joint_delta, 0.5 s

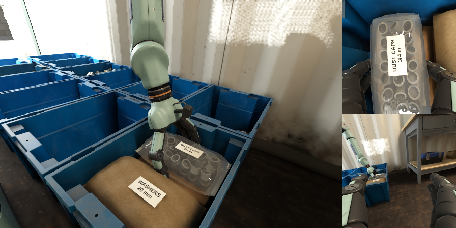R joints 27 68 11 90 43 72 -75, 635 -57 515, 17 98 -11, 96 -19 -19, 152, tips 0 -92 177, 15 90 178, -15 90 178. L joints 64 58 6 107 -14 -17 46, 405 580 239, 36 3 -93, 0 -100 -3, 117, tips 0 71 177, 15 -71 179, -15 -65 179. Torso joints 179. Camera 591 273 567, -52 72 -47, 80 60 4

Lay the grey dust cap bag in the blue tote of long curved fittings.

L496442505545504516499481t500485502i500512502m500509501
